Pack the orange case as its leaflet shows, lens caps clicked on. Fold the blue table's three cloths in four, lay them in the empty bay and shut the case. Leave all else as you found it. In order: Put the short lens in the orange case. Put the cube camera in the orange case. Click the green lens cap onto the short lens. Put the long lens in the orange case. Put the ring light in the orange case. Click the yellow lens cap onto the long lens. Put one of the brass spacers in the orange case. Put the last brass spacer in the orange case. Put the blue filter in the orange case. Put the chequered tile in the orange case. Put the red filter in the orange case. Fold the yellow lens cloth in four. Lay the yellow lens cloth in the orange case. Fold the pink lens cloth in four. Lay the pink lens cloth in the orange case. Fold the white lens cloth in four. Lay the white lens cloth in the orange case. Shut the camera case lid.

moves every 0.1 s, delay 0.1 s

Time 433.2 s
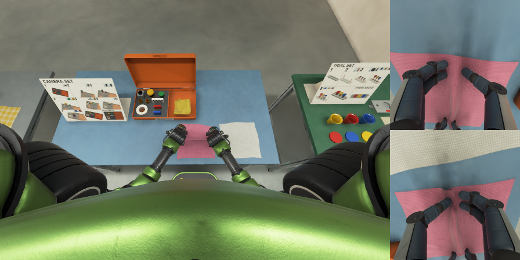C568 R525734325500600497493497400012t500486643i512515645m488515645e560651235 L475734328500600497508503600022t500520644i512480645m488480645e436652240 E500569

Rt500506498i500495499m500495499 L500499500499500500500t500501503i500501502m500501502
R501500499499500500500t500505499i500496499m500496499 Lt500501503i500501502m500501502
Rt500504499i500496499m500496499 Lt500502501i500500501m500500501
R500500500t500503500 L500501500498499500500t500496498i500505498m500505498
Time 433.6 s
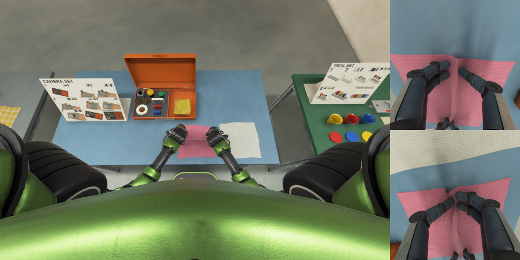C568 R525734325500600496493496400000t500492641i512509644m488509644e560652236 L476734328500600496508504600014t500515644i512484647m488484647e436652240 E500569

R500500500499500500500t500503500i500497500m500496500 Lt500490497i500509497m500509497
Rm500496499 L500501500498500500500t500489496i500510496m500510496
R500500500498500500500t500504499i500496499
Ri500495499m500495499 L500499499498500500500t500495498i500505499m500505499
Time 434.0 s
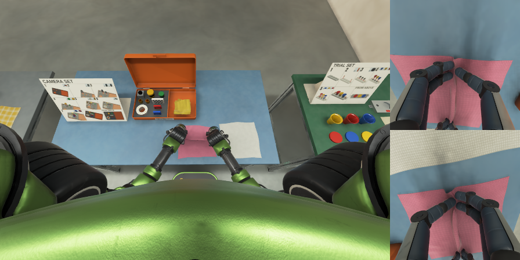C568 R525734325500600495493495400000t500493642i512508644m488508644e559652236 L475734328500600494507506600000t500507642i512491644m488491644e436652241 E500569

R500500499497500501500t500505499
Rt500505498 L500499499498500500500
Rt500506498i500494498m500494498 Lt500496499i500504499m500504499
Lt500495499
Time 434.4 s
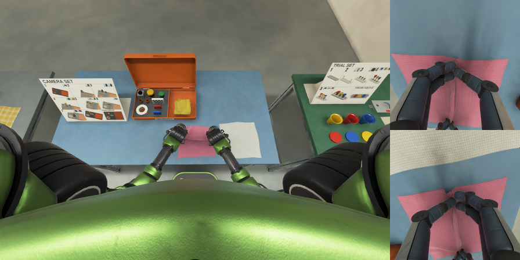C568 R525734325499600492493492401000t500493642i512507645m488508645e559652237 L476734328500600492507508599000t500506642i512493644m488493644e437652241 E500569

hold
Lt500494498i500505498m500505498
hold
hold
Li500506498
hold
L499500499
Lt500494497m500506498
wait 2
